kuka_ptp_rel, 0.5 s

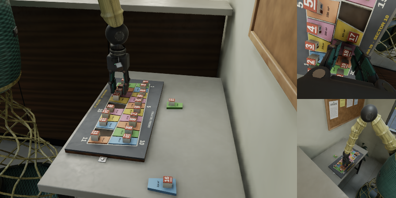R joints 137 -8 8 125 6 -12 118, 579 -123 50, 0 1 -100, -92 39 0, 40. Torso joints 662. Base. Camera 457 -1090 541, 22 84 -49, 97 -24 1

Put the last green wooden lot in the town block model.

PTP_REL {A1 1.91, A2 2.87, A3 -2.46, A4 -4.82, A5 -2.10, A6 -7.37, A7 -2.07}
